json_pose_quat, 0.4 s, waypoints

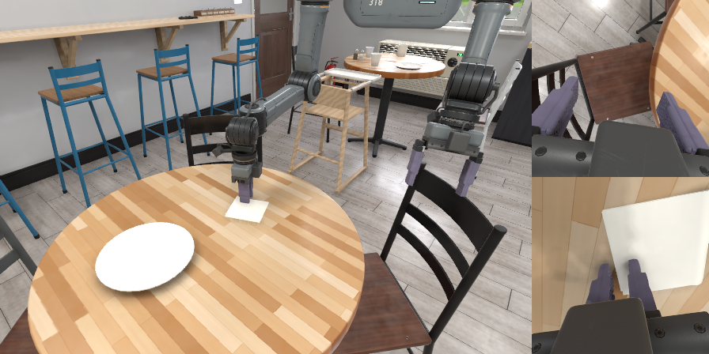R 400 -382 795, -2 0 -100, 100 -5 -2, 21. L 519 70 970, 29 -12 -95, -2 -99 11, 94. Base. Camera 1142 -162 1330, -83 -18 -52, -21 98 0
{"right": {"position": [0.400, -0.382, 0.795], "rotation": [0.006, -0.726, -0.687, 0.005], "gripper": 0.021}, "left": {"position": [0.519, 0.070, 0.970], "rotation": [0.058, 0.988, -0.004, 0.146], "gripper": 0.094}, "base": [0.000, 0.000, 0.000]}

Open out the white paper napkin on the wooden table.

{"right": {"position": [0.400, -0.381, 0.792], "gripper": 0.000}}
